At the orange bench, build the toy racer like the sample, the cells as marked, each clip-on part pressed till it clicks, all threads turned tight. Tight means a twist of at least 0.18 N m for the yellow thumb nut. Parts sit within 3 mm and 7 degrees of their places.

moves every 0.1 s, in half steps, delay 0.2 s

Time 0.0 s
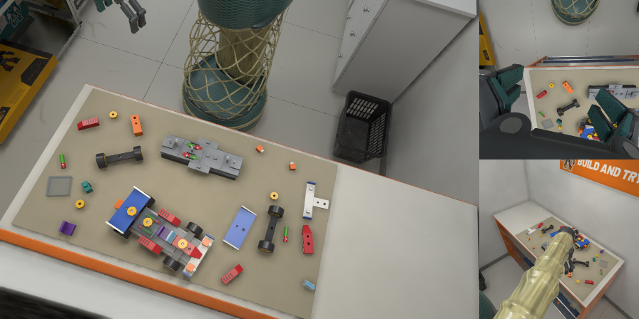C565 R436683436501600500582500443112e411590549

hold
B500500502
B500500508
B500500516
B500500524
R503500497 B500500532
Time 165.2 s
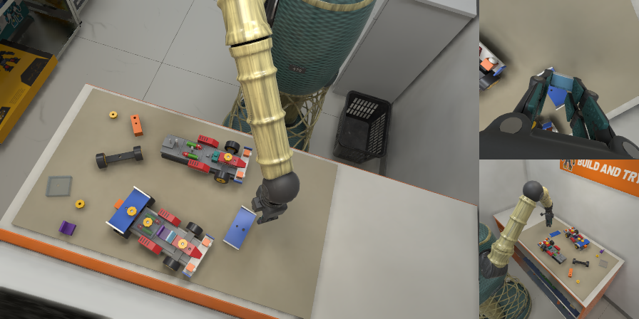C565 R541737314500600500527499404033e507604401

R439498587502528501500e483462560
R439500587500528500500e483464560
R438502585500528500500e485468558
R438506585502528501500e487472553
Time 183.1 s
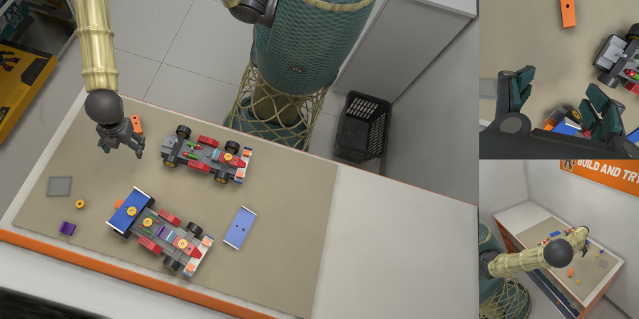C565 R434736358501600500599499486086e428623464

R403510462498490501500e481540470
R406514459498490501500e484538465
R407520461501490502500e485542459
R409526461499490502500e488544456
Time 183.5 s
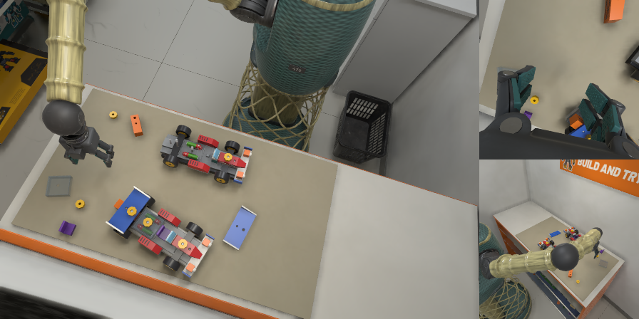C565 R413737349501600500600499494086e423632459

R410534464499490502500e489548453
R416536467499490502500e491548453
R439528473499492502500e494538462
R464518483e496524476
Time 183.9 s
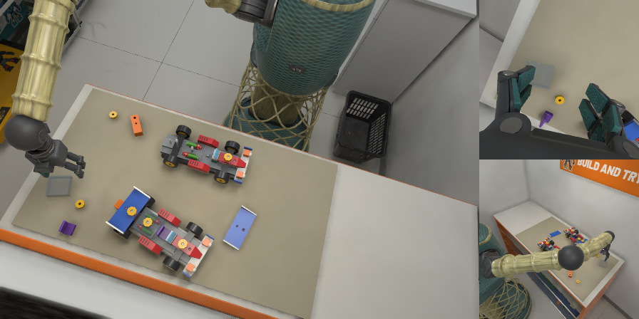C565 R392742341501600500600499502086e420642449

R485508492
hold
hold
hold
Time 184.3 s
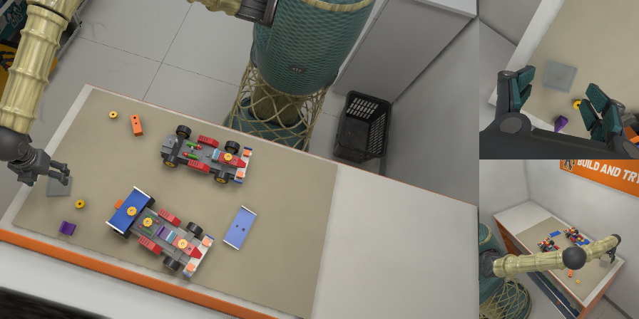C565 R382747337501600500600499506086e419648443

R502510499
R504524499501498502500
R506540498
R506550498
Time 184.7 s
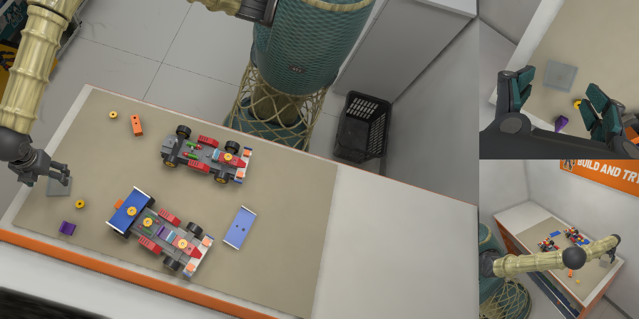C565 R382748337500600500600500506086e419648443

R502548501
R502538501500498500500
R502526499
R502516499
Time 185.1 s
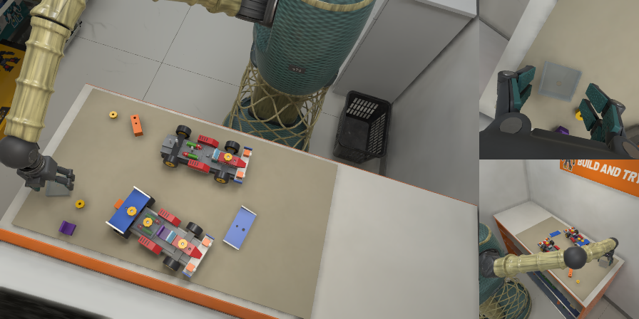C565 R383758336500600500600500506086e419652440

hold
hold
R502498499498500501460
R502498499500500500460e497504505
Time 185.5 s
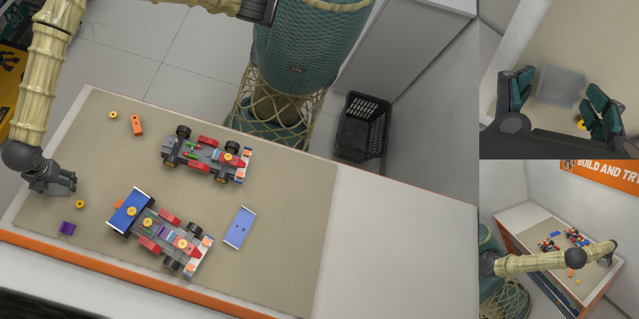C565 R383763336500600500600500507086e419653439

R502498499500500500460
R500500500500500500460
R501500502501500502490
R502500501500500500490
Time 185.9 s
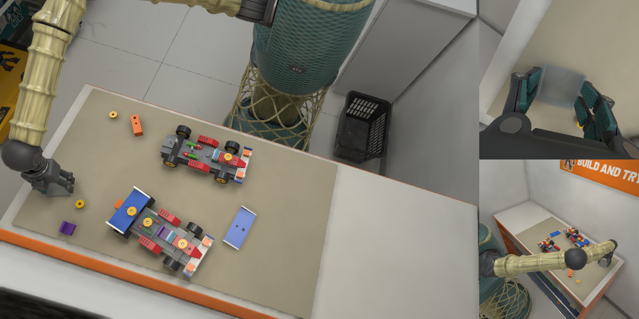C565 R383763336500600500600500507068e418654439

R502500501500500500490
hold
hold
hold
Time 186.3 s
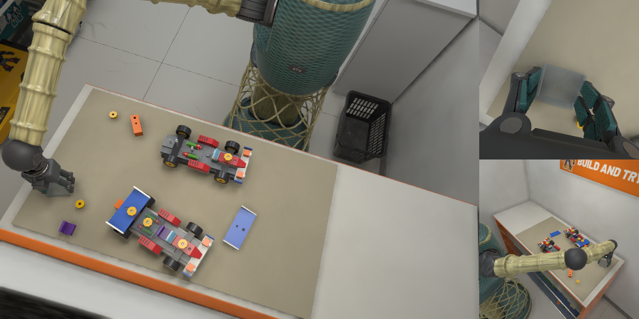C565 R383763336499600500600501507067e418654440

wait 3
R500484500
R502464499500502500500
R506440500500504500500
R513424503500506500500e506468521
R522422506500506500500
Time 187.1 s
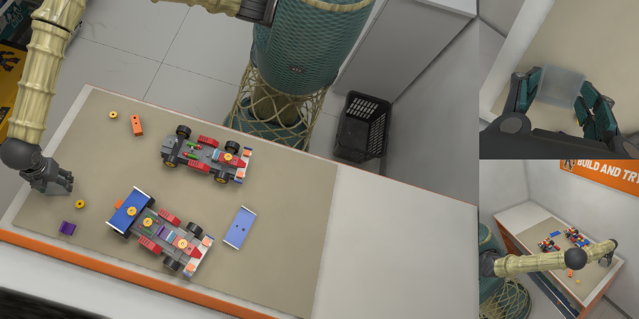C565 R383759337500600500600500507067e419652440

R529432509500506500500
R539446512502506499500
R549454514502506499500
R559466517500506500500e508468529
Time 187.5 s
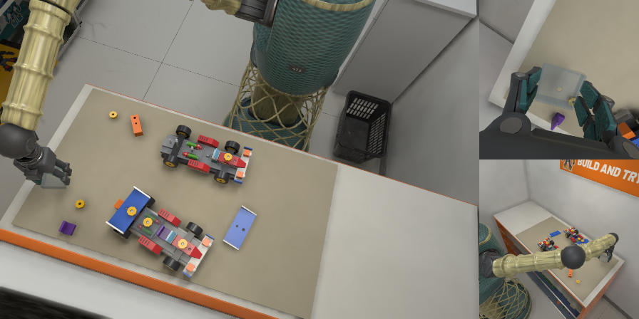C565 R387744338499600499600501502067e421644446

R566474522500506500500e506470531
R575486525500506500500e510470528
R585492525501506498500e513468525
R595496528501508498500e515468523
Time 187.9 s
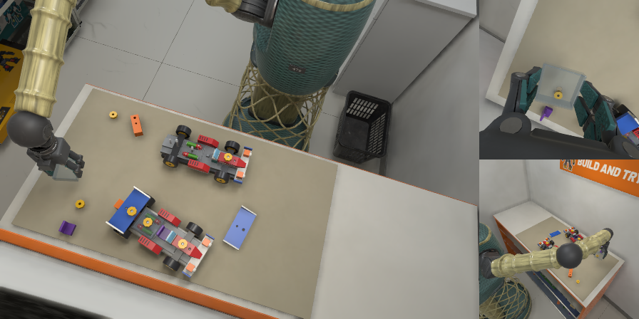C565 R399736342499600499600501497067e423636452

R599496529500508500500e516466522
R598498532500508500500e517466518
R598500532501508498500e518466514
R600500531501510498500e522466511
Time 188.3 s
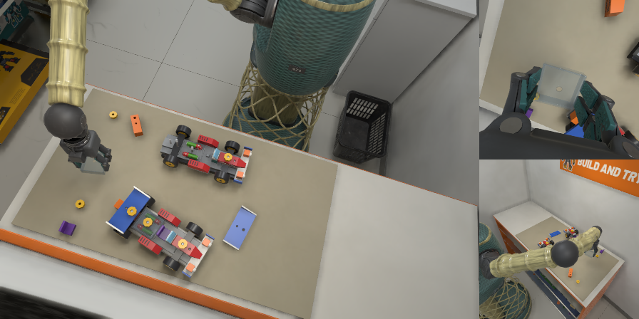C565 R419735348499600499600501492067e426628458

R599498529499510498500e525466508
R600498531499508498500e526466505
R600498531501508498500e529466500
R600500531501508498500e532466497
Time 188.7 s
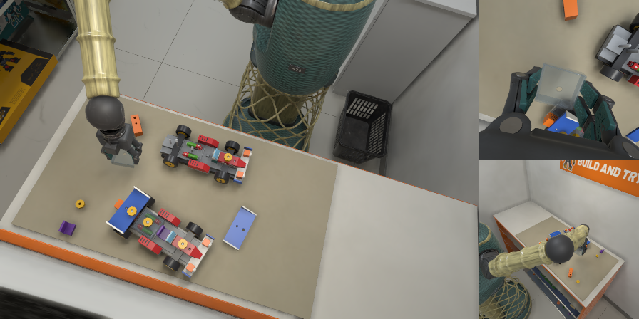C565 R440735355499600500599501485067e431620461

R599498529500508500500e534464495
R600498531500508500500
R599498529499508498500
R595500528499508498500e538468488
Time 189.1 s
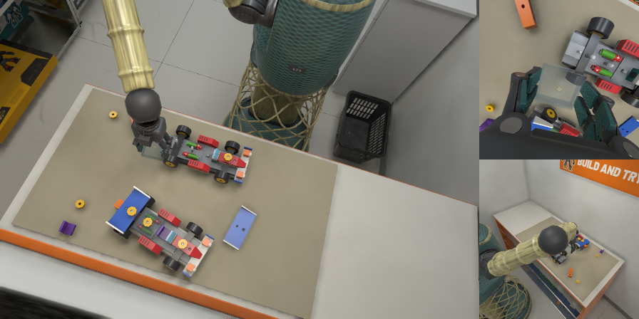C565 R462735362499600500598501478067e439612460

R586502526501508498500e534474487
R563512520e526484481
R538524510499502498500e514494475
R516534504e505504474
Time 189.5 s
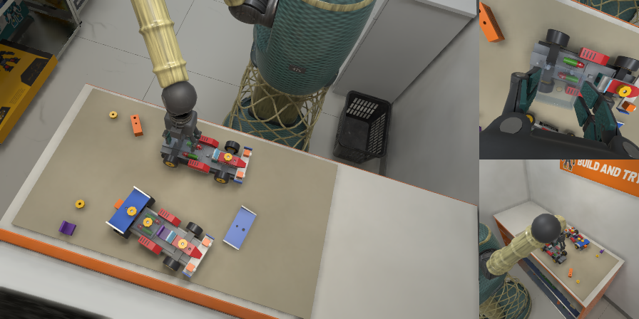C565 R482736369499600500596501472067e448604457

R504534501e501508475
R500520500
R500504500500500500500
hold
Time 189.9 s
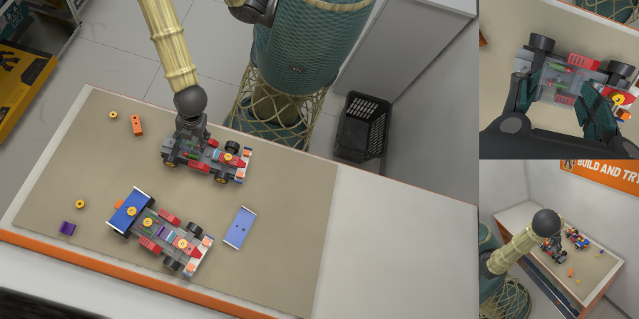C565 R487742370500600500596500471067e451604452

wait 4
R500500500
hold
hold
hold
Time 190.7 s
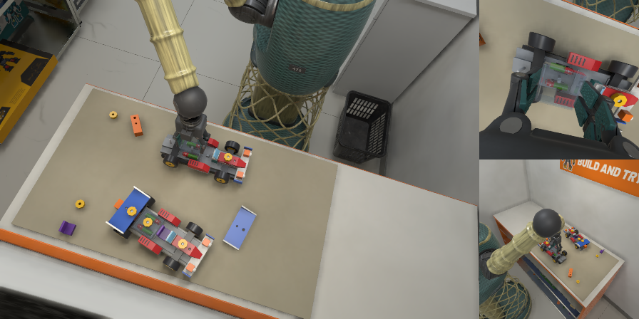C565 R487743370500600500596500471067e450604451

R502502499
R501506498
R501510498
R502510499
R501510502
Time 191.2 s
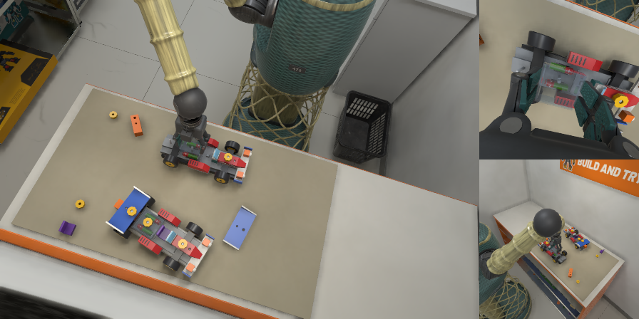C565 R487744370500600500596500471067e451604450

R500508500
R502508499
R502510499
R500510500
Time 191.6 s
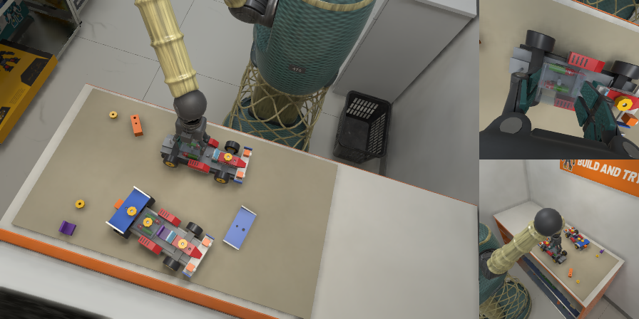C565 R487746370500600500596500471067e451604448

R500510500
R500510500
R502508499
R502508499
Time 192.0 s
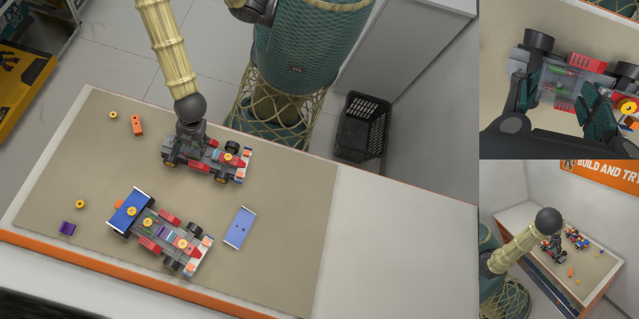C565 R487748370500600500596500471067e451605446

R501510502
R501510502e493510498
R500508500e493510498
R500510500e498504492
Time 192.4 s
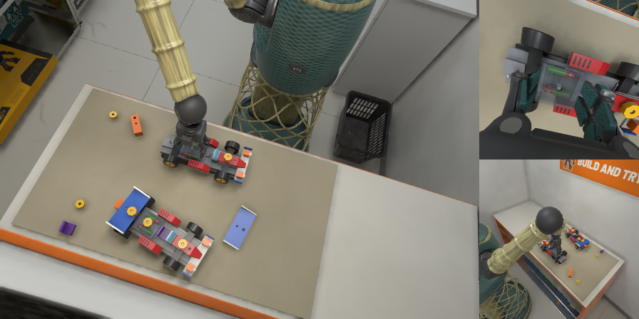C565 R487751370500600500596500471067e452605445

R502510499e500502492
R502510499e500502492
R500508500e500502494
R500508500e502500493
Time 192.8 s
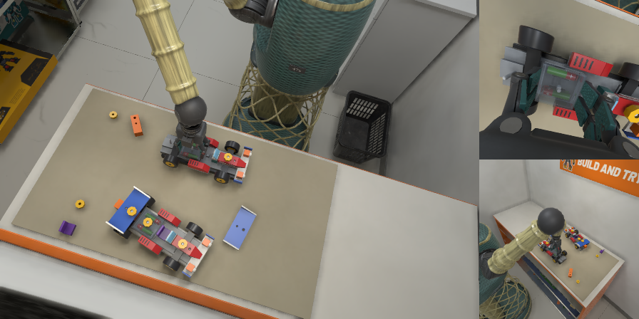C565 R487753370500600500596500471067e451607443

Re507498494
R500500500500500500500
hold
hold
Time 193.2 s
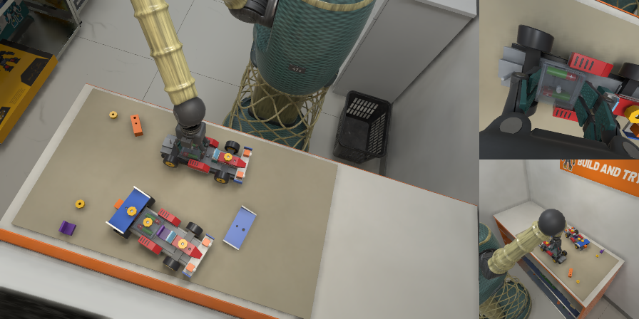C565 R487753370501600500596499471067e450608443

hold
hold
hold
R502498499498500501510
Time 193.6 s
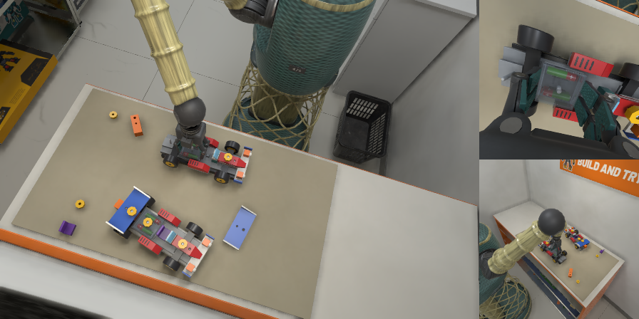C565 R487753370501600500596499471067e450608443

R502498499499500502508
hold
hold
hold
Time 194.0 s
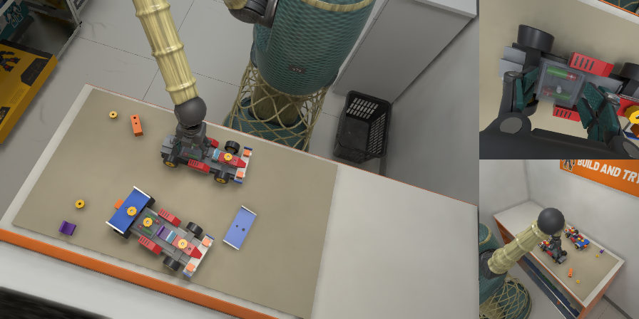C565 R487753370500600500596500471076e451607443

hold
hold
R500484500
R500464500
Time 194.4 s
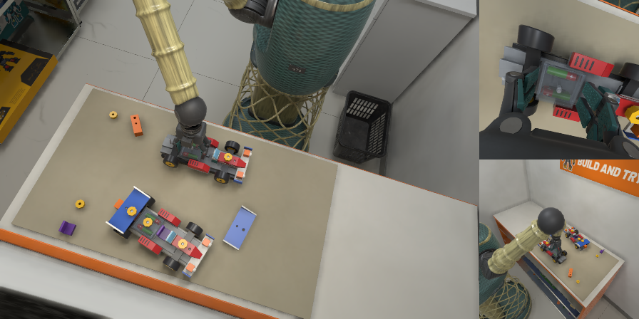C565 R487753370500600500596500471076e451607443

R498440501e490488546
R495426495e486490556
R479440483
R459466470
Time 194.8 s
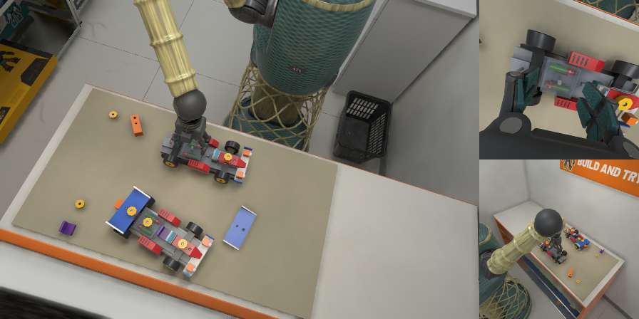C565 R487743370500600499596500471076e450605449

R436488455
R421498445502500499480e468534488
R415500440e466538482
R415502438e471536477
